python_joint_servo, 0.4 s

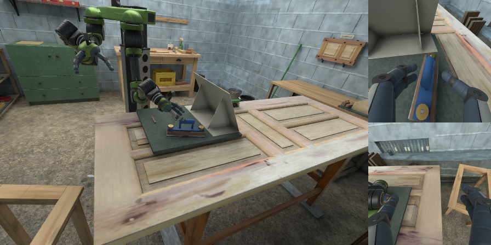R joints -50 64 62 53 -86 68, 500 467 1156, 32 75 -57, 92 -39 0, 124, tips 0 -71 146, 12 70 147, -12 70 146. L joints 58 19 106 -31 -70 140, 228 782 939, -61 56 -56, 69 72 -4, 48, tips 0 33 145, 12 -32 146, -12 -32 147. Torso joints 496. Base. Camera 904 1234 1373, -73 -47 -51, -58 81 10
right.servo_j([-0.870, 1.115, 1.084, 0.929, -1.498, 1.195])
right.gripper.move(0.124)
right.move_thumb(0.000, -0.071, 0.146)
right.move_index(0.012, 0.070, 0.147)
right.move_middle(-0.012, 0.070, 0.146)
left.servo_j([1.017, 0.331, 1.847, -0.547, -1.214, 2.448])
left.gripper.move(0.048)
left.move_thumb(0.000, 0.033, 0.145)
left.move_index(0.012, -0.032, 0.146)
left.move_middle(-0.012, -0.032, 0.147)
torso.move(0.496)
base.move(0.000, 0.000, 0.000)

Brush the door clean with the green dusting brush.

right.move_index(0.012, 0.070, 0.146)
left.servo_j([0.929, 0.236, 2.046, -0.357, -1.289, 2.258])
left.move_thumb(0.000, 0.034, 0.145)
